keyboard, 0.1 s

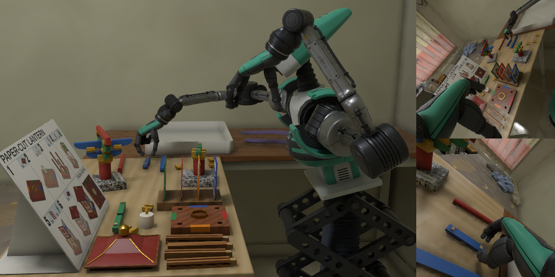R -242 451 1773, -1 100 1, -100 -1 0, 26, tips 15 26 125, 23 68 126, 6 67 126, -10 40 66, -21 39 60. L 115 163 1102, 0 100 1, 86 0 -52, 96, tips 15 12 123, 21 -106 124, 4 -106 125, -13 -107 122, -28 -104 102. Base. Camera 498, 0 22 98, 100 0 0

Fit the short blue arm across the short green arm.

R> f6 x10 thumb 0 2 0 index 0 -2 0 middle 0 -2 0
